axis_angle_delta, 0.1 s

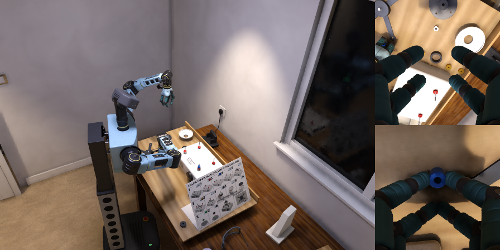R 306 150 97, 0 1 -100, -12 99 1, 11, tips 19 -13 129, 19 14 130, -19 5 127, -19 -5 126. L 392 377 444, 0 -1 -100, 76 65 0, 28, tips 19 22 131, 19 -22 131, -19 -22 131, -19 22 131. Base. Camera 44 -1397 1607, 22 77 -60, 97 -26 3

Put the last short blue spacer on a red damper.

right position: 0.5 0.0 4.6; rotation: -0.94 -0.33 -0.02 0.5; gripper: 0.0; thumb: 0.0 1.9 -0.9; index: 0.0 -3.1 -1.8; middle: 0.0 -2.2 -1.4; ring: 0.0 2.1 -1.4
left gripper: 2.8; thumb: 0.0 0.0 0.0; index: 0.0 -0.1 0.1; middle: 0.0 0.0 0.0; ring: 0.0 0.0 0.0
base: 0.0 0.0 0.0
